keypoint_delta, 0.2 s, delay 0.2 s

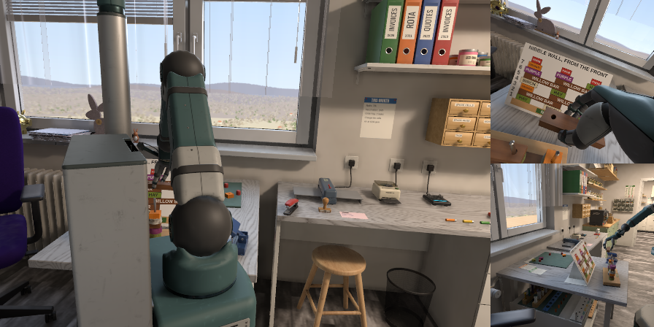R -318 357 1127, -38 92 5, 12 0 99, 26, tips 16 25 124, 25 64 125, 6 67 125. Base. Camera 1341, 1 23 97, 100 -4 0

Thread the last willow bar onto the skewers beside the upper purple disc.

R502500501501500515497500485t501512497i499493498m500496499 B465499514
